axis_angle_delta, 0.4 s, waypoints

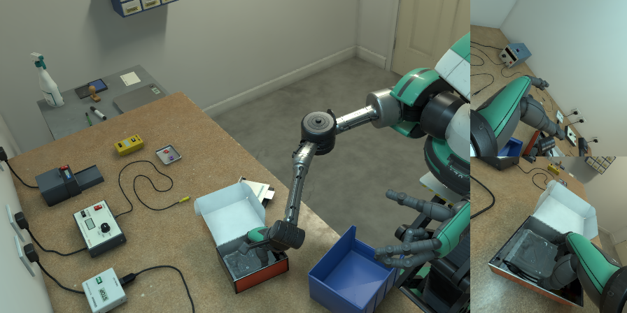R 624 -203 880, 16 -3 -99, -13 -99 0, 56, tips 11 3 124, 21 103 125, 6 44 74, -10 40 66, -21 39 60. L 538 131 1272, 58 -81 -10, -78 -59 24, 96, tips 15 12 123, 23 -106 124, 6 -106 125, -10 -40 67, -21 -39 60. Camera 967 456 1862, -34 -69 -63, -85 52 -11

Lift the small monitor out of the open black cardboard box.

right position: 0.0 -0.1 -0.4; rotation: 0.93 0.33 -0.13 0.4; gripper: 5.7; thumb: 0.0 0.0 0.0; index: -0.1 0.5 -0.2; middle: 0.0 0.0 0.0; ring: 0.0 0.0 0.0; little: 0.0 0.0 0.0
left position: 0.1 -0.1 0.0; rotation: 0.90 0.44 0.02 0.1; thumb: 0.0 0.0 0.0; index: -0.1 0.0 0.0; middle: 0.0 0.0 0.0; ring: 0.0 0.0 0.0; little: 0.0 0.0 0.0
